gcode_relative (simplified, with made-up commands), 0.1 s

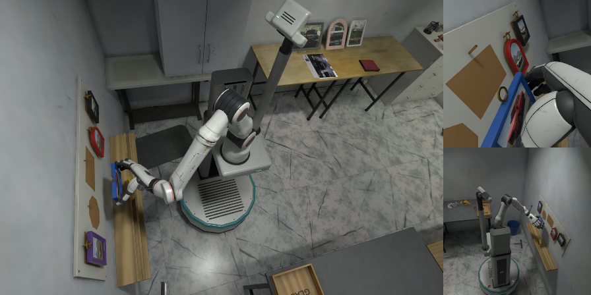R 150 -611 362, -2 -84 -55, -100 2 -1, 136, tips 21 -19 172, 30 162 168, 6 161 172, -18 156 169, -40 154 141. Base. Camera 642 -406 1419, -46 25 -85, 29 95 12

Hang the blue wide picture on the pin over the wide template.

G91 G1 X-14.2 Y-5.0 Z17.0
